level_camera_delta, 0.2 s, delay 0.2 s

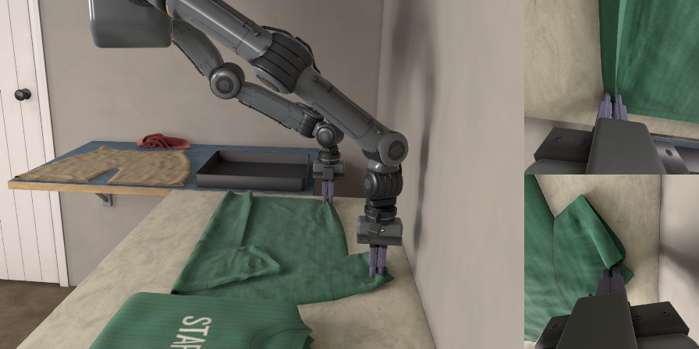R 259 532 1077, 0 100 0, 99 0 -15, 6. L 211 532 1581, 1 100 0, -99 0 15, 7. Base. Camera 546, 0 27 96, 100 0 0

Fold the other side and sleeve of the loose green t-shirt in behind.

R493502501500500500495 L492504501500500500495 B500500500
